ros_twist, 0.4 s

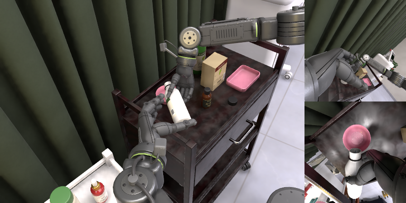R 616 33 800, -12 94 -33, -3 -33 -94, 40, tips 18 10 105, 17 63 105, 2 62 110, -11 61 102, -24 51 92. L 489 226 1013, -26 -95 -18, -97 26 -1, 80, tips 13 7 104, 18 -86 105, 4 -86 105, -11 -86 102, -23 -84 88. Camera 296 541 1440, 42 -53 -73, -83 -55 -8

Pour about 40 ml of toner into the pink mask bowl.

right_twist: {linear: {x: 0.000, y: 0.000, z: 0.000}, angular: {x: 0.00, y: 0.00, z: 0.00}}
right_gripper: {position: 0.025}
right_thumb: {thumb_x: 0.000, thumb_y: 0.000, thumb_z: 0.000}
right_index: {index_x: 0.000, index_y: 0.000, index_z: 0.000}
right_middle: {middle_x: 0.000, middle_y: 0.000, middle_z: 0.000}
right_ring: {ring_x: 0.000, ring_y: 0.000, ring_z: 0.000}
right_little: {little_x: 0.000, little_y: 0.000, little_z: 0.000}
left_twist: {linear: {x: 0.000, y: 0.000, z: 0.000}, angular: {x: 0.00, y: 0.00, z: 0.00}}
left_gripper: {position: 0.080}
left_thumb: {thumb_x: 0.000, thumb_y: 0.000, thumb_z: 0.000}
left_index: {index_x: 0.000, index_y: 0.000, index_z: 0.000}
left_middle: {middle_x: 0.000, middle_y: 0.000, middle_z: 0.000}
left_ring: {ring_x: 0.000, ring_y: 0.000, ring_z: 0.000}
left_little: {little_x: 0.000, little_y: 0.000, little_z: 0.000}
